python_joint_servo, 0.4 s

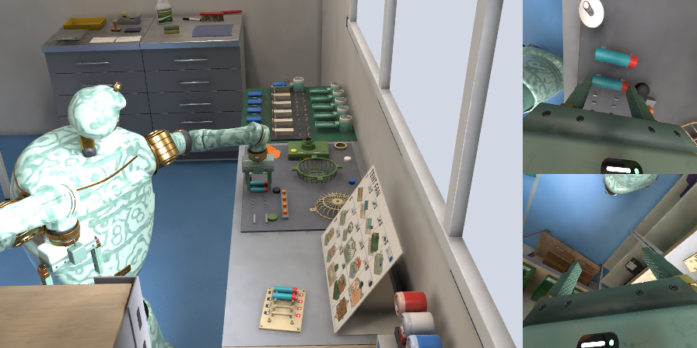R joints 147 61 -103 125 -101 123 -159, 378 -259 278, 0 0 -100, 0 100 0, 110. L joints 137 136 -111 116 117 -131 -22, 194 594 34, -1 1 -100, 78 63 0, 63. Torso joints 230. Base. Camera 1338 -746 1113, -56 66 -50, 78 63 -3
right.servo_j([2.564, 1.064, -1.805, 2.174, -1.762, 2.149, -2.776])
right.gripper.move(0.110)
left.servo_j([2.395, 2.377, -1.936, 2.024, 2.037, -2.286, -0.376])
left.gripper.move(0.063)
torso.move(0.230)
base.move(0.000, 0.000, 0.000)

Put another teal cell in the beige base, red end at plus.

right.servo_j([2.563, 1.065, -1.806, 2.174, -1.763, 2.148, -2.777])
left.servo_j([2.355, 2.341, -1.889, 2.052, 2.113, -2.316, -0.309])
left.gripper.move(0.053)
